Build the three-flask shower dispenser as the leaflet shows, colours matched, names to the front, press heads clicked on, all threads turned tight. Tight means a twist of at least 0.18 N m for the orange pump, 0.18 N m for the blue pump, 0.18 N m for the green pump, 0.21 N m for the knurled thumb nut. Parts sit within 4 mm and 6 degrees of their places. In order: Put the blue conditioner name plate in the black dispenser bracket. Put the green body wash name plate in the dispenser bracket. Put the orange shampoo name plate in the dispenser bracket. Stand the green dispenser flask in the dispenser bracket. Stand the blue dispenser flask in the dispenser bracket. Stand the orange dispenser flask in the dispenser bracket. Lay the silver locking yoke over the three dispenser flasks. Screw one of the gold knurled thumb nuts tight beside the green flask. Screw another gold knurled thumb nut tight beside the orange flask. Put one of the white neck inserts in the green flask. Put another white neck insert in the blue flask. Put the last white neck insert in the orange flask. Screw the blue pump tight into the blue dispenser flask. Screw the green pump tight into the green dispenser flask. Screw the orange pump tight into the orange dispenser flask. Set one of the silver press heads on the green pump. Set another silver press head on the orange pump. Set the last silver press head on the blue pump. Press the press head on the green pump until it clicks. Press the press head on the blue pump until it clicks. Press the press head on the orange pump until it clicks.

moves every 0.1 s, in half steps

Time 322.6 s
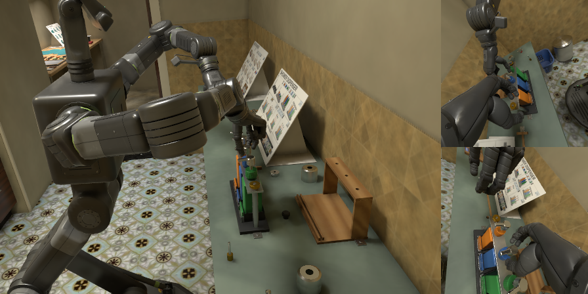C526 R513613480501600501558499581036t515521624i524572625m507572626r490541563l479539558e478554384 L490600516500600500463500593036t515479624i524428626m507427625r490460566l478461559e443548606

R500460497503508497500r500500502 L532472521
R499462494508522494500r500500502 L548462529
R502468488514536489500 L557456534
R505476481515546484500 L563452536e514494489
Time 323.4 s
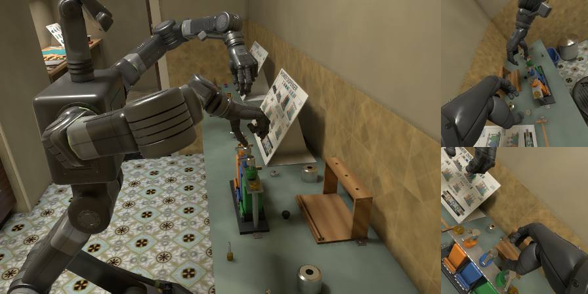C526 R517602472526596510590472534036t515521625i524572625m507572626r490541566l478539559e474551380 L513584529500600500463500593036t515479624i524428626m507427625r490460566l478461559e448547602

R512496476508552478500 L514486509
R512500479506548479500e526492544
R510506482504544480500
R506510487501538483500
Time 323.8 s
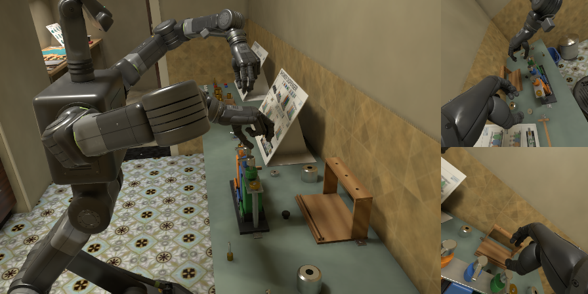C526 R521602468542591504591458504036t515521625i524572625m507572626r490541566l478539559e479550388 L514583530500600500463500593036t515479624i524428626m507427625r490460566l478461559e449547601

R502514491499528489500 L497498500
R501514496498516493500
R500512497499508494500
hold
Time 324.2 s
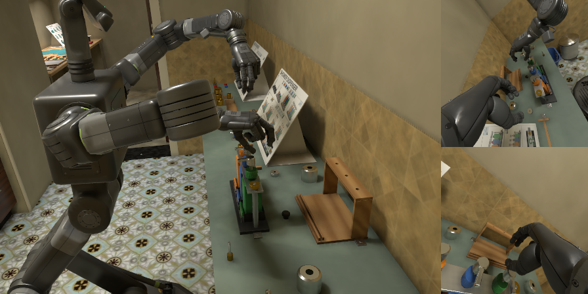C526 R522606467548588497587452491036t515521625i524572625m507572626r490541566l478539559e483552395 L514583531500600500463500593036t515479624i524428626m507427625r490460566l478461559e449547601

hold
hold
Rt503501500i500504500m500501500
Rt526514498i501519500m500512502r500499504l500500501
Rt547534487i502542493m500538502r499504529l500498511
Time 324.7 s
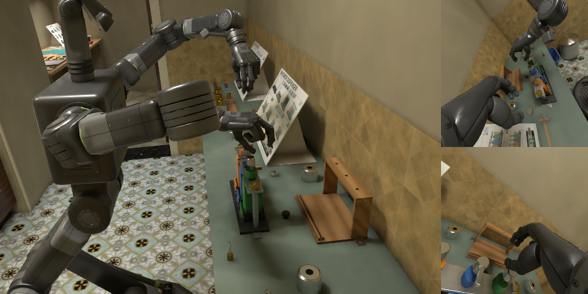C526 R522606467548588497587452491037t517522625i524574626m507573626r490541566l478539559e484552395 L514583530500600500463500593036t515479624i524428626m507427625r490460566l478461559e448547602

Rt549553470i502559478m499561492r494542553l494518539
Rt525563457i501548477m498561480r493595535l483560540
Rt496555459i500528481r493599503l478583514
Rt485533475i500511490m498517487l485567489
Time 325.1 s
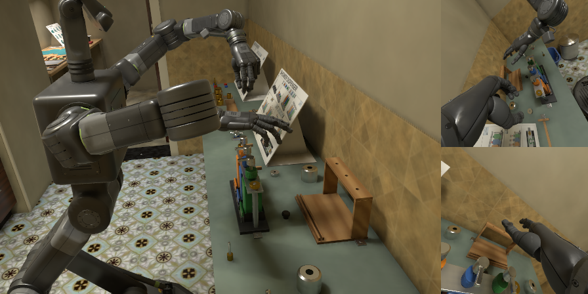C526 R522606467548588497587452491035t570590584i526637604m505642612r483621615l464590605e484552395 L514583530500600500463500593036t515479624i524428626m507427625r490460566l478461559e449547602

Rt488513492i500505494m499510490l496531482
Rt493503500i500504495m500507493r500506494l502509491
R497504497l501503497
R497516497t498501499m500502498
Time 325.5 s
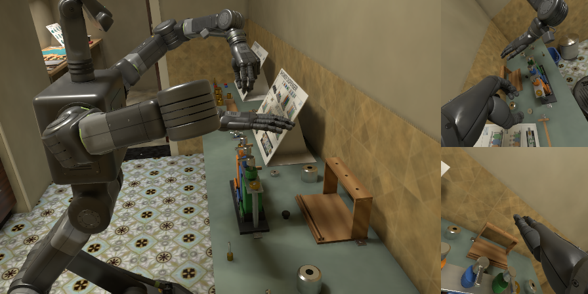C526 R522606467548588497587452491029t557603575i526642598m504652603r482644598l460622586e484552395 L514583530500600500463500593036t515479624i524428626m507427625r490460566l478461559e449547601

R498532499t500500499m500501499
R498546499500500503500t501500499
R498552499
R498554499
